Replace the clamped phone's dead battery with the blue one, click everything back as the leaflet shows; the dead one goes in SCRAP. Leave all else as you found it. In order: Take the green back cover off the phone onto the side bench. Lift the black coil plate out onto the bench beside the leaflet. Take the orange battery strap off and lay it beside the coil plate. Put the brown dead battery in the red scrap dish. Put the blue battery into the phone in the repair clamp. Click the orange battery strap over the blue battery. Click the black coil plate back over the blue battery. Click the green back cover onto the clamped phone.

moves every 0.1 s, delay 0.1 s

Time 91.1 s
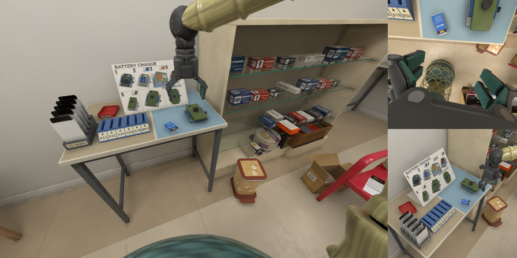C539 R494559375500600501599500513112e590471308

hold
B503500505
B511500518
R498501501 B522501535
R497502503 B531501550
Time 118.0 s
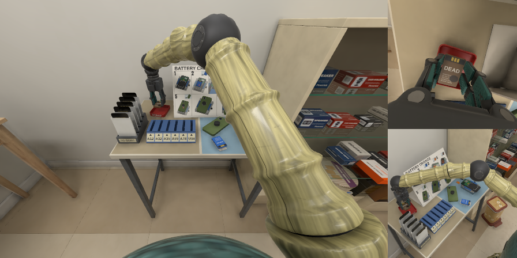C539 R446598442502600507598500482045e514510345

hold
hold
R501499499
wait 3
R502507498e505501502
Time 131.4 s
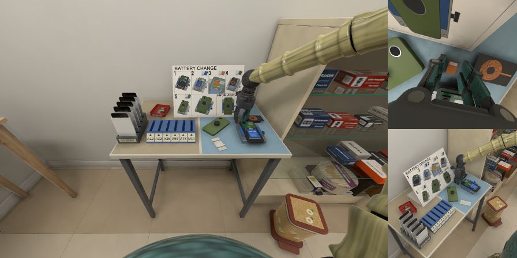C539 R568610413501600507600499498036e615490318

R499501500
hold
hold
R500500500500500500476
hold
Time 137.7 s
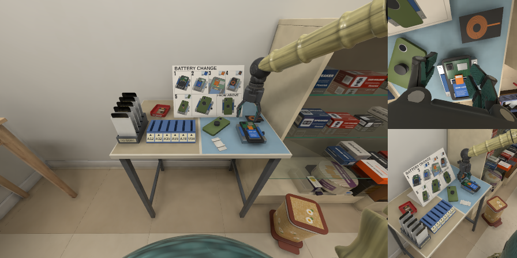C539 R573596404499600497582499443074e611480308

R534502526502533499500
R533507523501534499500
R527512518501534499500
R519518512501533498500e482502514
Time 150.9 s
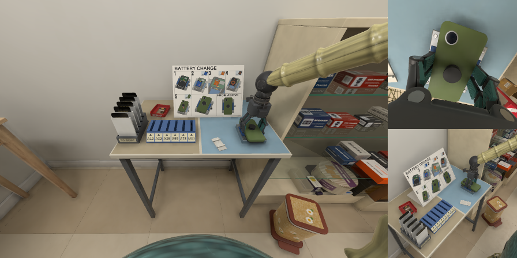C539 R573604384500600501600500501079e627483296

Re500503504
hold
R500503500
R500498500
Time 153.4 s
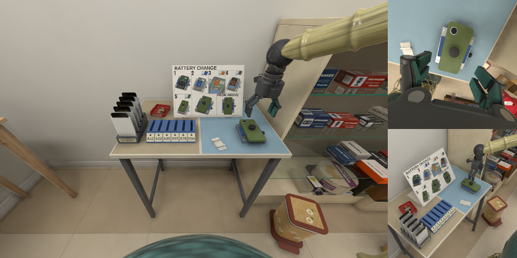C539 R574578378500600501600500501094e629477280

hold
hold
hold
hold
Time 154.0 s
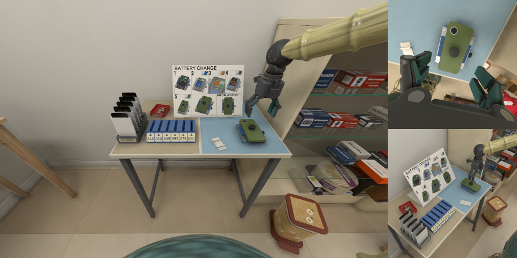C539 R574578378500600501600500501094e629477280

done
